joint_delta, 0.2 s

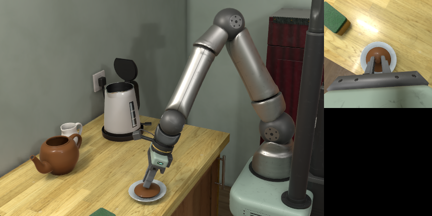R joints 4 24 55 131 -68 26 72, 373 305 50, 33 21 -92, 54 -84 0, 18. Torso joints 535. Base. Camera -196 1229 771, 44 -81 -39, -88 -47 -3

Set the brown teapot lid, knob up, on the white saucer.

R500500500500500500500521 B500500500
